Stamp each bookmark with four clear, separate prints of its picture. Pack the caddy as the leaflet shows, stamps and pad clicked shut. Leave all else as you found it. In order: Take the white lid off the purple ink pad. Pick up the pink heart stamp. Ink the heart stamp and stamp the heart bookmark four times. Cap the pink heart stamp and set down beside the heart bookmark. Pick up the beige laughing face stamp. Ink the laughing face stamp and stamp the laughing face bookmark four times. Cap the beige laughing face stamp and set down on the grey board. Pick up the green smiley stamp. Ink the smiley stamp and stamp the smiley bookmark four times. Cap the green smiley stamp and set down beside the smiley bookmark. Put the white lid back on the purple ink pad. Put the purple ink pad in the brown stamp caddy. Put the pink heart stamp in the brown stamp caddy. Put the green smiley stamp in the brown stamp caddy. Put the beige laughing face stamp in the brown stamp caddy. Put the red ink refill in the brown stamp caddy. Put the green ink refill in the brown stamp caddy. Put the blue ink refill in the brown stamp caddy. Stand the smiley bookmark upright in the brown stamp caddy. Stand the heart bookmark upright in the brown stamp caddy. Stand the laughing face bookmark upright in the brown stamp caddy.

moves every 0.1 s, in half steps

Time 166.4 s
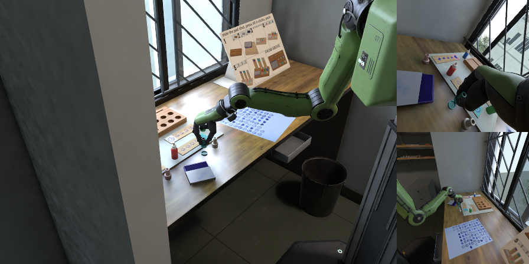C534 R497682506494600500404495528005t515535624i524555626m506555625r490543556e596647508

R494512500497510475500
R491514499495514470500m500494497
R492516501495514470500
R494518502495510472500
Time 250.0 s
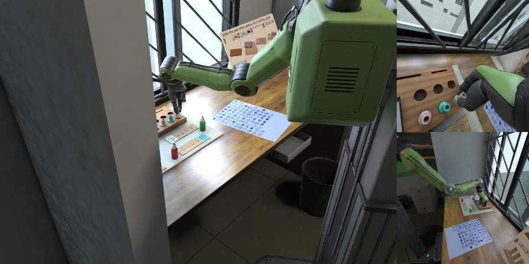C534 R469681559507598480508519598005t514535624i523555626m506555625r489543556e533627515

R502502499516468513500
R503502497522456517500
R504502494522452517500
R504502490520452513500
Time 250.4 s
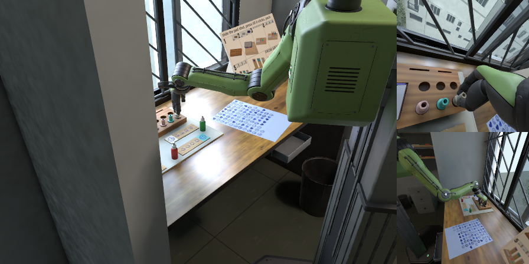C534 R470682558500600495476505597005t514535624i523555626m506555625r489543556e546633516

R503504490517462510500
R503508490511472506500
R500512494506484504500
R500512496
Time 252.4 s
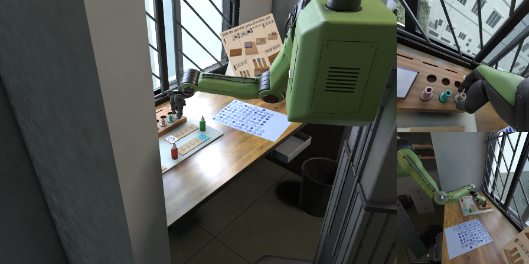C534 R470684557496600502459497591020t515529624i524565626m506564625r490540565e555635516

hold
hold
R502480495500504500500
R501462487500508500500t500496500i500503499m501504500
R500464478500502500500t500488500i500512499m501512500
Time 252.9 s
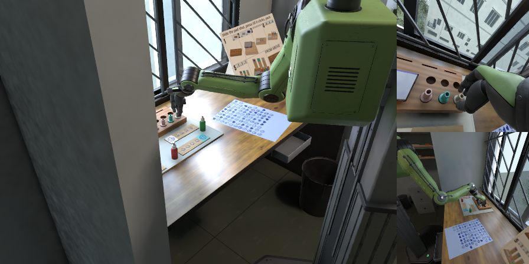C534 R470682557496600502461497592021t515529624i524565626m506564625r490540566e555634516

R499482466499492498500i500511500
R501492442501478497500
R498492419501470497500
R498490404499466498500
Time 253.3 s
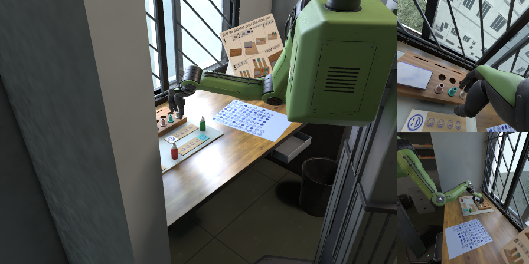C534 R470677545497600502450497587043t515518624i524576626m507576625r490540566e558637513

R498490397499464498500
R500492397499462498500
R500492397499460498500
R498492397499460498500
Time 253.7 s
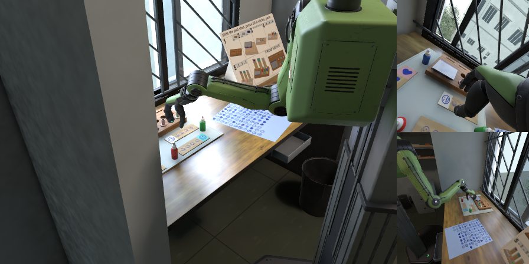C534 R471675525498600501429498570044t515517624i524576626m507576625r490540566e562642504

R498492397499462496500
R497492400499464496500
R497492406499464498500
R498494423499470498500
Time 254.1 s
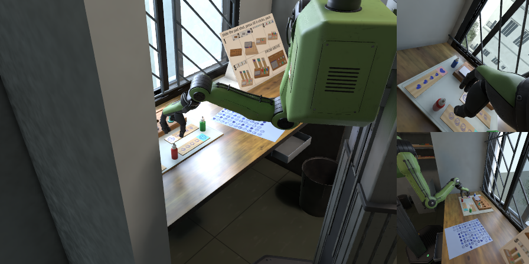C534 R470673505499600501413499549044t515517624i524576626m507576625r490540566e563647492

R499496444499480498500
R499498470498490501500
R499500487
hold
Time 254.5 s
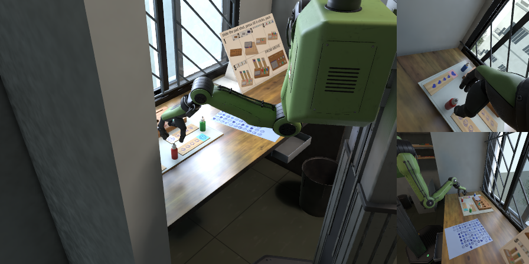C534 R470673498500600500409499540044t515517624i524576626m507576625r490540566e563648486

hold
hold
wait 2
R500516500500498500500
R500534500
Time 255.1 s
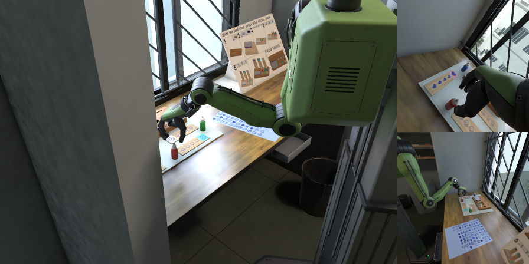C534 R470674498499600500408499540044t515517624i524576626m507576625r490540566e563648486

R500548500499496498500
R500548500
R500544500500496500500
R501534502
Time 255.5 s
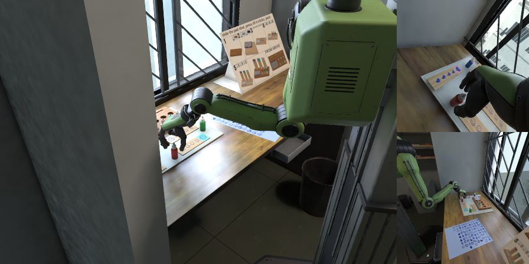C534 R470682498500600500408500539044t515517624i524576626m507576625r490540566e565648484

R501520502
hold
hold
Rt500505500i500495500m500496500
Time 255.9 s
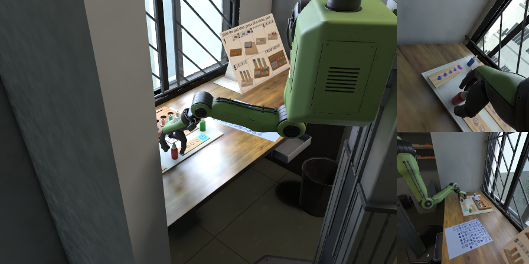C534 R470686498500600500407500538044t515517624i524576626m507576625r490540566e566648484

Rt500506500i500494500m500495500
Ri500494500m500495500
Rt500504500i500494500m500495500
Rt500504500i500494500m500495500
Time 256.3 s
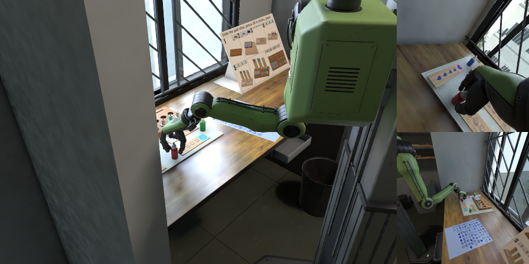C534 R470686498500600500407500538030t515524624i524568626m507569625r490540566e566648484

Rt500504500i500494500m500495500
Rt500504500i500494500m500495500
Rt500504500i500494500m500495500
Rt500505500i500494500m500495500
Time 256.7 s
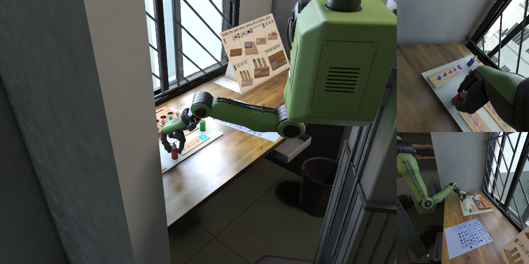C534 R470686498500600500407500538020t515527625i524562626m507563625r490540566e566648484

Rt500500499i500499499m500495500
Rm500494500
Rt500506499i499495499m499499499
Rt501513498i499492499m499498498r500500498
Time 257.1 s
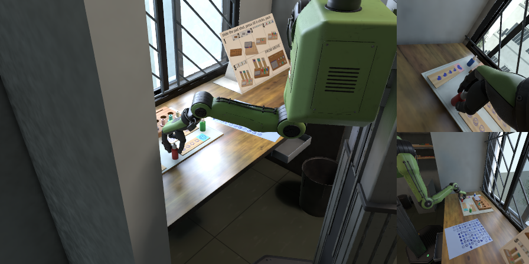C534 R470686498500600500407500538018t515527624i524560626m506560626r490540566e566648484

Rt501515497m499498498r500500497
Rm500496498r500500497
Rt502512497i498492497r500500497
Ri498491497r500500497
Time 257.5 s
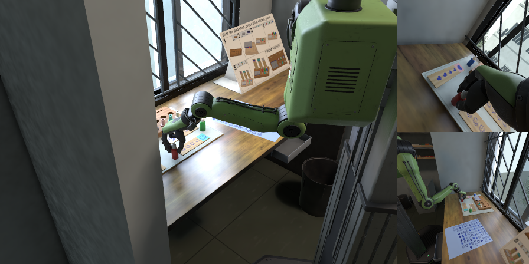C534 R470686498500600500407500538016t514529624i524560626m506560625r490540562e566648484

Rt502512497r500500497
Rt502513497r500500497
R500496500i498491497r500501497
R498472501500502500500
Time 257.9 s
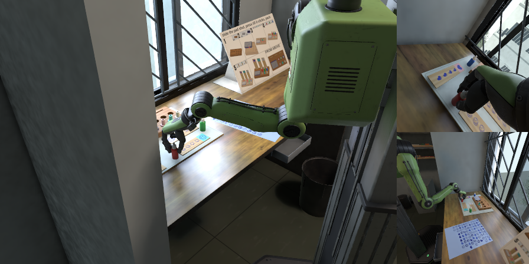C534 R470686498500600500407500538016t514529625i524560626m506560625r490540559e566648484

R496446506503504501500t503514496m500495498r500501498
R490428523507504508500r500501498
R487428542512504515500i498490496
R483442554512506515500r500501499
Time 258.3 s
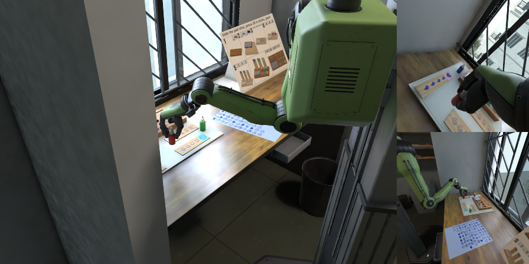C534 R468673503495600504409494540016t515529624i524560626m506560625r490542556e564647489

R479460560511508511500
R471478568506516504500t502515496r500501500
R465490579499524498500t502516496i498489497
R458496590498530494500
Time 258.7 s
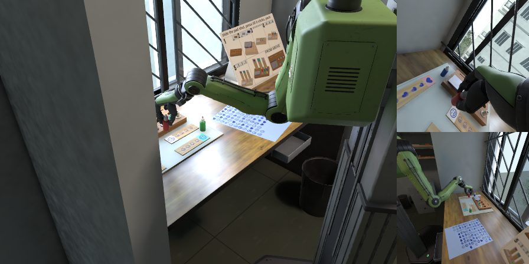C534 R463667516492599509414488549016t514529624i525560626m506560625r490543556e559644499

R455498598498532494500
R454500602496532495500
R458504601496530495500
R462512595494530496500
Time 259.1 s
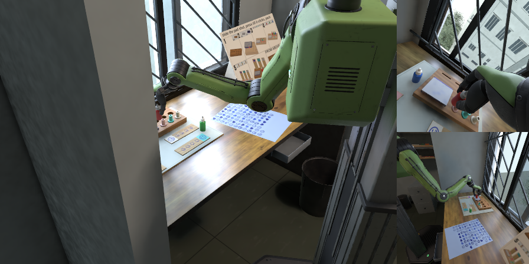C534 R452668539499600507428494569016t514529625i525560626m506560625r490543556e545637507

R467522586493528498500
R476528563494522500500
R486532540496512500500
R495534519t504516496i497488496
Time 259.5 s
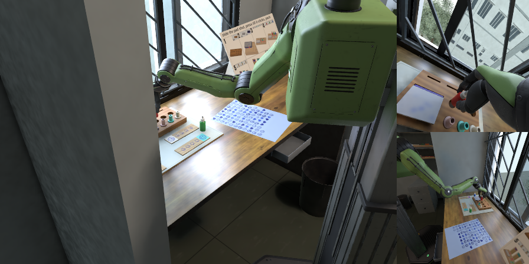C534 R448674550500600502438499578016t514529625i525560626m506560625r490543556e535632510

R501532508500498500500
R503520501
R502508499
hold
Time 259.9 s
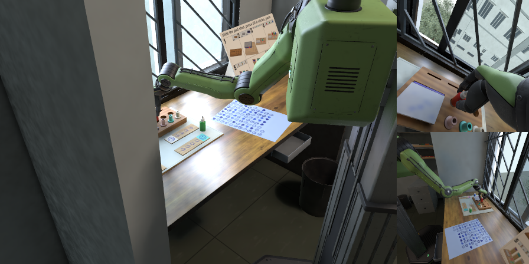C534 R448678550500600502437498578016t515529625i525560626m506560625r490543556e535632509

R500500500
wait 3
R497500503496504489500
R496502506490508480500
R492504507487510477500i497487495m500496499
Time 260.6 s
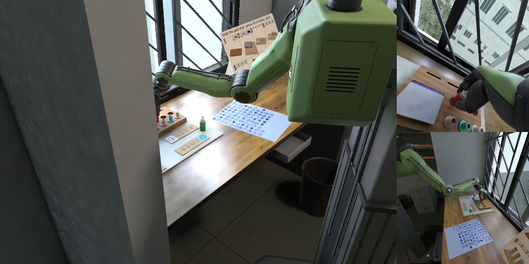C534 R448678551507600499439505579016t515529625i525560626m506560625r490543556e530630509

R494506507487510479500
R494504507491506488500
R498504505
R499504503504498505500
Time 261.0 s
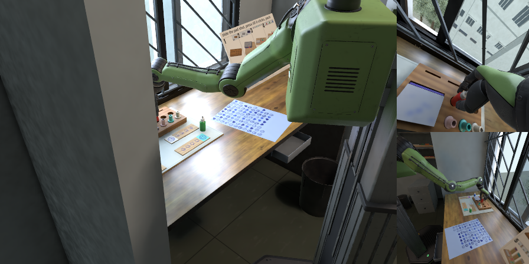C534 R447679552516598492444516581016t515528625i524559626m507560625r490543556e523625509

R501502502508494510500
R504502499513488516500
R505502496517484521500
R507502495517480521500
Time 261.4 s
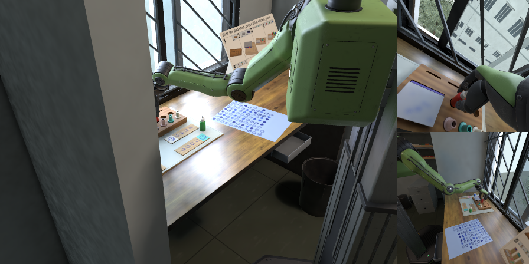C534 R447680552506600500437503577016t515528625i524559626m507559625r490543556e530630509

R509504494516480519500
R506506493513484516500
R505508491508488510500
R504512494504494505500
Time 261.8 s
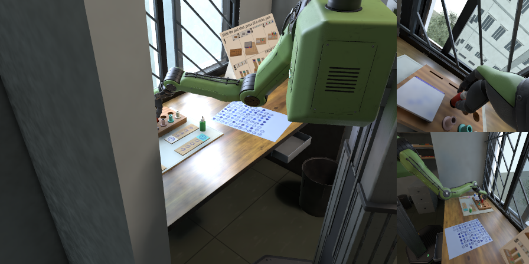C534 R448680551494599510429489569016t515528625i524559626m507559625r490543556e540634509

R501516497501496502500
R502520499m500498499
R502524499
hold
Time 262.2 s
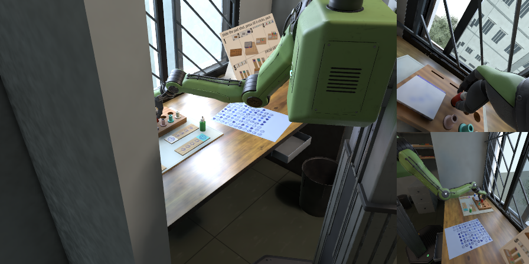C534 R448680551492599511427487568016t515528625i524558626m507559625r490543556e541635509

R501522502499500496500
hold
hold
Rt502513497i498492497m500499500
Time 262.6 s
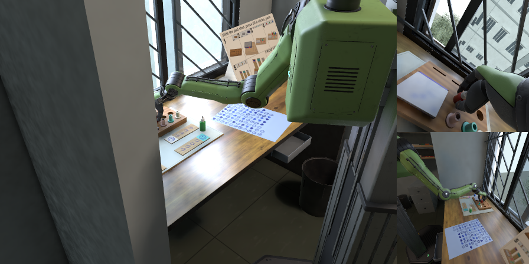C534 R448683551494599510427489568017t515528625i524559626m507559625r490543556e540635509

Rt501504499i499497499
Rt500499500i500501500m500501500
Rt500498500i500502500m500502500
Rt500497500i500503500m500504500
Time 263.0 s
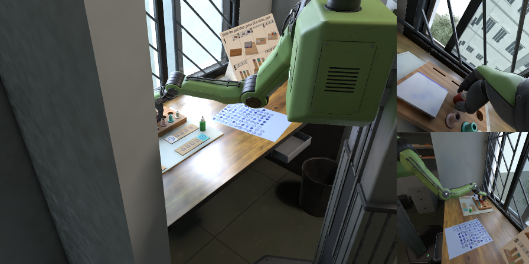C534 R448683551494599510427489568020t515526625i524561626m507561625r490543556e540635509

Rt500496500i500504500m500504500
Rt500496500i500508500m500507500r500498504
Rt500500499r500497506
Rr500498507
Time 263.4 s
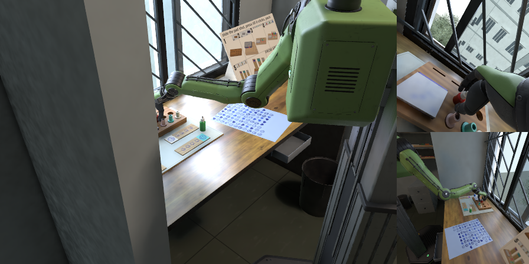C534 R448683551493599510427489568031t515522625i524568626m507568626r490541560e540635509

Rt500502500r500499506
Rt500501500i500500499r500500504
hold
hold
hold
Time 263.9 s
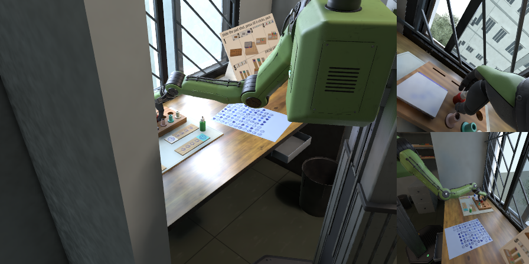C534 R448683551493599510427489568030t515524624i524569625m507569626r490540566e540635509

R500470500500504500500
R502440499500508500500t500496500i500504500m500505500
R510424498501510502500t500493500i500507500m500508500
R520434496501508502500
